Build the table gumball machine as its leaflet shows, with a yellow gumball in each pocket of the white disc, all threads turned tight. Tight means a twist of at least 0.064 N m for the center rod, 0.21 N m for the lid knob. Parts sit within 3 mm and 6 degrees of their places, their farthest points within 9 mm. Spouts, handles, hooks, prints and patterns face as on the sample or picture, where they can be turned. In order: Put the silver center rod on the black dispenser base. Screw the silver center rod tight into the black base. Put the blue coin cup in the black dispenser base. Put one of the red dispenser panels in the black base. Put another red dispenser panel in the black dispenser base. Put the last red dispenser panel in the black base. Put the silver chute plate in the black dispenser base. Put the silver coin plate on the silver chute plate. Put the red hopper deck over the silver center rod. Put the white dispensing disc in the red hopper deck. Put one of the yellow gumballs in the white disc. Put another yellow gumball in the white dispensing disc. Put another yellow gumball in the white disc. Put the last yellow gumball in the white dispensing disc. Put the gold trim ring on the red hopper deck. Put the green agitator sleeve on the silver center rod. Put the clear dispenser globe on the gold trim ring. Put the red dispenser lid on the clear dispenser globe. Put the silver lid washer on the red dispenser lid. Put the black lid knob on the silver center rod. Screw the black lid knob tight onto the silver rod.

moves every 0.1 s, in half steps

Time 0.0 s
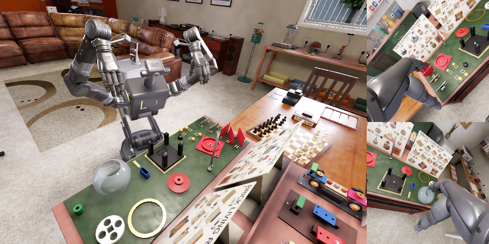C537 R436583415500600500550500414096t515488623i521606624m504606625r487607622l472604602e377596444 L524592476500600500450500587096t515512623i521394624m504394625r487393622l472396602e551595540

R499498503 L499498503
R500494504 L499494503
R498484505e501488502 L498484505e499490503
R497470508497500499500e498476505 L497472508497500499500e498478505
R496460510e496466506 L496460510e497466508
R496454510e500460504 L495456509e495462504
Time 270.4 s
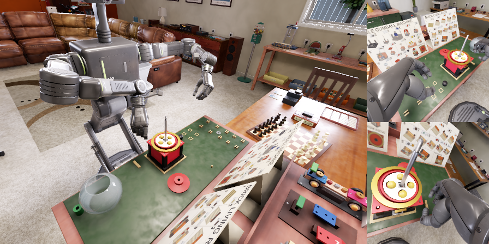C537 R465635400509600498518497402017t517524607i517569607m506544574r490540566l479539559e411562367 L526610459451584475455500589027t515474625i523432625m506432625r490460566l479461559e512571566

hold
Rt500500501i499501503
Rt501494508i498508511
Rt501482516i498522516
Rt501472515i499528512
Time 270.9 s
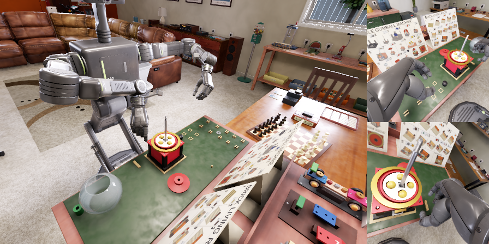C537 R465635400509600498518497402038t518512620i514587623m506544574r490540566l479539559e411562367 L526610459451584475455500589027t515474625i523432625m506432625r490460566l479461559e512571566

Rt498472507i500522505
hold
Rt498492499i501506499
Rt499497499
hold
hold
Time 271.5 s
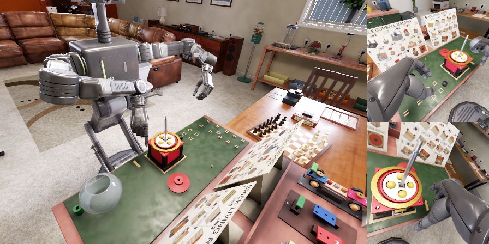C537 R465635400509600498518497402072t515488623i515605624m506544574r490540566l479539559e411562367 L526610459451584475455500589027t515474625i523432625m506432625r490460566l479461559e512571566

R492496490t500507501i500495501
R483494481502498499500t500513501i500489501
R470492465503496497500t500514501i500488501
R457490449502492495500i500491500
R443488431502492495500i500490499
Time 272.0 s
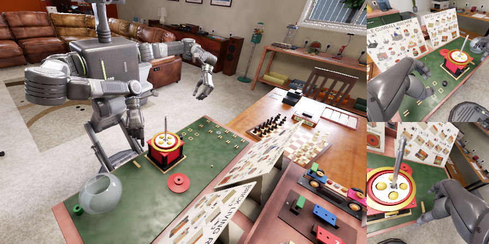C537 R461634393511599500520498402050t516503626i516591626m506544574r490540566l479539559e401560363 L526610459451584475455500589027t515474625i523432625m506432625r490460566l479461559e512571566

R431488418504490494500i499489500
R424492408503490492500t499503499i499496500
R422496403503488492500t500509500i500496500
R421498401503488492500t500503500i501496500
R420500399505488491500t500499500i500499500
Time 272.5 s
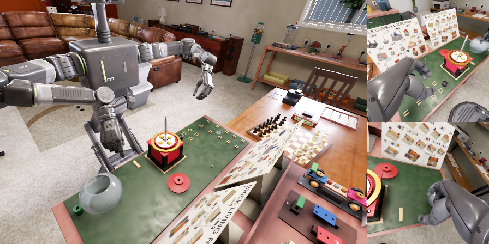C537 R444632371516599504529499404037t515510625i515580625m506544574r490540566l479539559e363562356 L525610459451584475455500589027t515474625i523432625m506432625r490460566l479461559e512571566

R421500401505488491500t500502500i499500500e336526534
R420500399502488490500i500501500
R422500398502488490500
R423502400503490492500i500497500
R429508404503490492500t500506499i500491499m500500498r500500498l500500499
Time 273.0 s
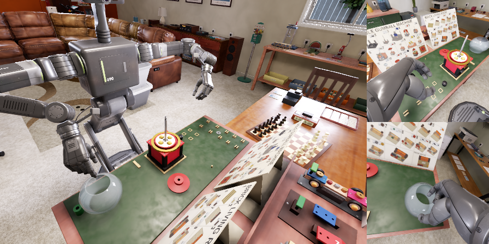C537 R426633347523597510539500408035t515512625i515580626m506544574r490540566l479539559e327570367 L525610459451584475455500589027t515474625i523432625m506432625r490460566l479461559e512571566

R435516408503488492500t500501500i500499500m499500500r499500500l500499500
R446534419503488492500i500504500m500500501r500500501l500500501
R462550431503488492500i500505500l500500501
R478566448501490493500
R491572463502492495500
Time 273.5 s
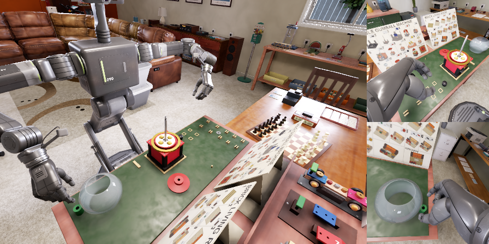C537 R414642329528595515547500412034t515513625i515580625m506544575r490540566l479539560e319574372 L525610459451584475455500589027t515474625i523432625m506432625r490460566l479461559e512571566

R500566478501494497500
R502556488501496497500
R502538495
R501522497
R502508499
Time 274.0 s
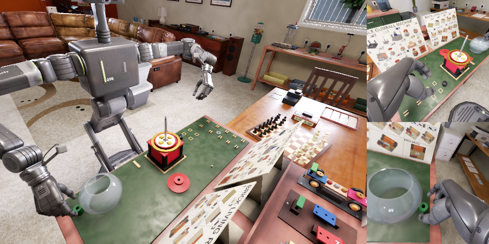C537 R414654325530594517550500413034t515513625i515580625m506544575r490540566l479539560e324575368 L525610459451584475455500589027t515474625i523432625m506432625r490460566l479461559e512571566

R500502500
hold
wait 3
R503498501
hold
hold
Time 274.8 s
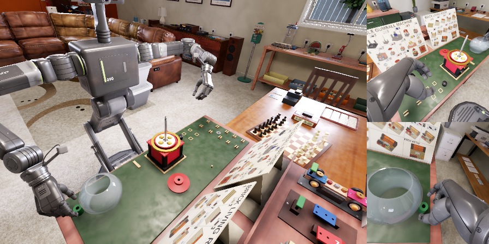C537 R415655325530594517550500413034t515513625i515580625m506544575r490540566l479539560e324575368 L525610459451584475455500589027t515474625i523432625m506432625r490460566l479461559e512571566

hold
R502504499t500504499i500497500
R502512499t500506499i500495500
R500522500
R500528500t500504500i500495500
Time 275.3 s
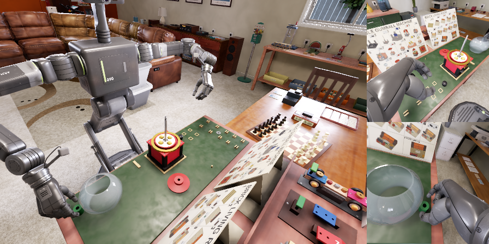C537 R415658325530594517550500413027t515518624i515575625m506544575r490540566l479539560e326575367 L525610459451584475455500589027t515474625i523432625m506432625r490460566l479461559e512571566

R500524500i500495500
R501516502t500503500
R500508500t500503500i500496500
R500502500t500503500i500496500
Rt500503500i500496500
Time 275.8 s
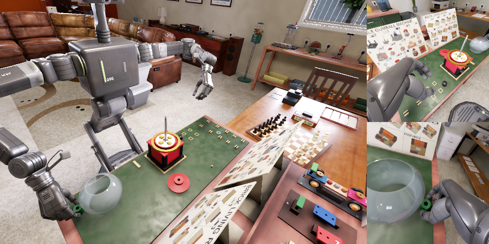C537 R415661325530594517550500413019t515522624i515569625m507544575r490540566l479539560e327576366 L525610459451584475455500589027t515474625i523432625m506432625r490460566l479461559e512571566

Rt500503500i500496500
Rt500503500i500496500
Rt500503500i500496500
Rt499504500i500495500
Rt500502500i500497499m500500499r500500499
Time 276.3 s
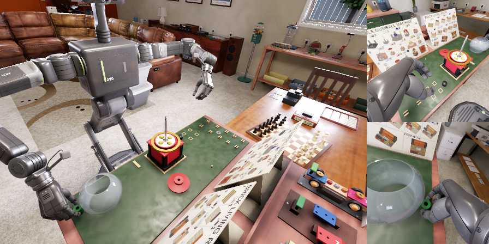C537 R415661325530594517550500413015t515525624i515565626m507544575r490540566l479539560e327576366 L525610459451584475455500589027t515474625i523432625m506432625r490460566l479461559e512571566

Rt500506499i501494498m500500498r500501498l500500498
R500498500t501511498i502490497m500500497r500500497l501500497
R497494499t501511497m500500497r500500497
R494488496t501512497i501489497m500500497r500500497l501501497
R491480495m500500497r500500497
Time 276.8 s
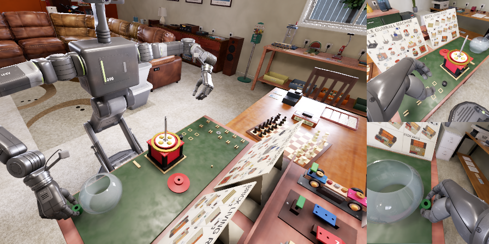C537 R414660325530594517550500413012t516527624i515564625m507544570r490540562l479540556e326575367 L525610459451584475455500589027t515474625i523432625m506432625r490460566l479461559e512571566

R491468493m500500497r500500497l500500498
R489454494m500500497r500500497l500500498
R490440496
R493426503m500500497r500501497l500501498
R500414511500498500500
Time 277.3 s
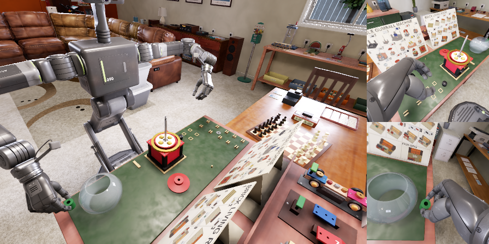C537 R412648324530594517550500413012t516527624i515564625m507544567r491540558l479540553e320575371 L525610459451584475455500589027t515474625i523432625m506432625r490460566l479461559e512571566

R509408522m500500497r499501498l500501498
R525410533
R540416544
R555428553m500501499r500502499l500501499
R568438564
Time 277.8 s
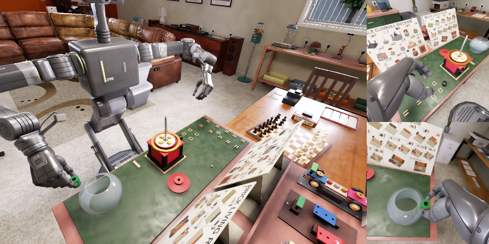C537 R418628333530594517550500414013t516527624i515564625m507545563r490542556l478541551e318574373 L525610459451584475455500589027t515474625i523432625m506432625r490460566l479461559e512571566

R578446571
R581452574500498500500
R584454575
R584454575
R584454575
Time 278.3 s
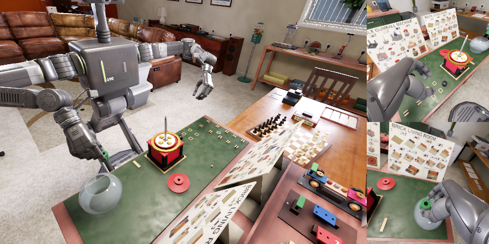C537 R440615353529594517551500414013t516527624i515564625m507545563r490543556l478542551e331568364 L525610459451584475455500589027t515474625i523432625m506432625r490460566l479461559e512571566

R584454575
R583454578502498499500
R582454576
R582454576e606452484
R582452576
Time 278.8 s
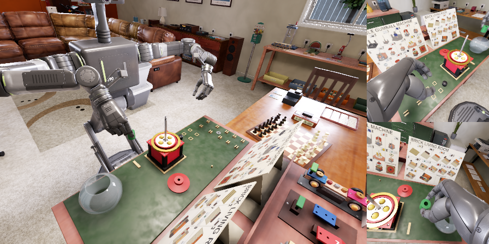C537 R460604371529594518552500414013t516527624i515564625m507545563r490543556l478542551e355559358 L525610459451584475455500589027t515474625i523432625m506432625r490460566l479461559e512571566

R582452576
R582454576
R581456574
R576460572499498498500e604458526
R566470563e590464529
